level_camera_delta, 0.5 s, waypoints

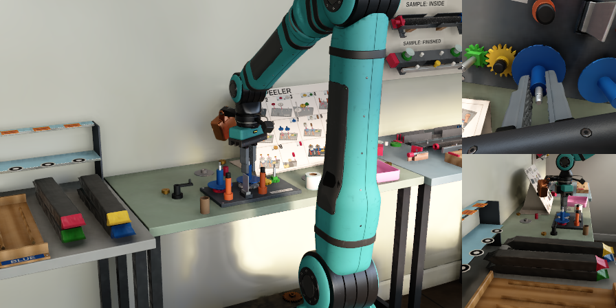R 44 506 1575, 0 100 0, -65 0 -76, 16. Camera 568, 0 28 96, 100 1 0

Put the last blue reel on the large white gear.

R500501500500500501538
